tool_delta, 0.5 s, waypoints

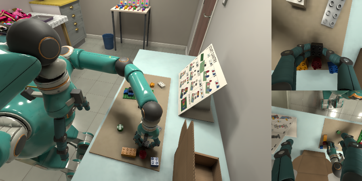R -157 337 223, 0 100 0, 3 0 100, 126, tips 0 -75 146, 12 74 147, -12 74 147. L 57 627 330, -3 100 1, 94 3 -34, 26, tips 0 21 144, 12 -22 146, -12 -22 146. Base. Camera 1454, 1 67 74, 100 -2 0

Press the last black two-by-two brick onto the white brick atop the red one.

R500500500 L527491475500500512486t500478491i500518494m500518494 B500500500
